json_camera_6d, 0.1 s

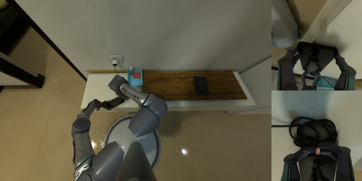R -110 71 880, 6 38 92, 55 76 -34, 5, tips 0 -8 84, 8 8 83, -8 10 85. L -248 136 835, 38 19 91, -55 -74 39, 69, tips 0 41 96, 8 -40 97, -8 -37 97. Camera 831, 0 -41 -91
{"right": {"position": [-0.110, 0.071, 0.880], "rotation": [0.830, -0.533, 0.164, 0.555, 0.758, -0.344], "gripper": 0.005, "thumb": [0.000, -0.008, 0.084], "index": [0.008, 0.008, 0.083], "middle": [-0.008, 0.010, 0.085]}, "left": {"position": [-0.248, 0.136, 0.835], "rotation": [-0.746, 0.643, 0.171, -0.550, -0.741, 0.386], "gripper": 0.069, "thumb": [0.000, 0.041, 0.096], "index": [0.008, -0.040, 0.097], "middle": [-0.008, -0.037, 0.097]}}

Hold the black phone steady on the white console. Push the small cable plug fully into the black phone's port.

{"right": {"position": [-0.107, 0.070, 0.881], "rotation": [0.828, -0.536, 0.164, 0.557, 0.756, -0.344], "gripper": 0.000, "thumb": [0.000, 0.007, 0.071], "index": [0.008, -0.001, 0.078], "middle": [-0.008, -0.005, 0.076]}, "left": {"position": [-0.248, 0.136, 0.836], "rotation": [-0.746, 0.644, 0.171, -0.552, -0.741, 0.383], "gripper": 0.054, "thumb": [0.000, 0.008, 0.092], "index": [0.008, -0.007, 0.095], "middle": [-0.008, -0.014, 0.095]}}
